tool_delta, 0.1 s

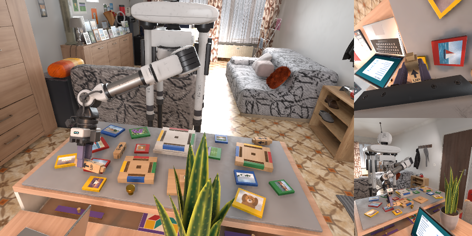R -308 486 585, -5 88 -47, 19 48 86, 27. Base. Camera 568, 1 46 89, 100 -3 0

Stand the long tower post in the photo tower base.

R449512482514511505473 B500500500
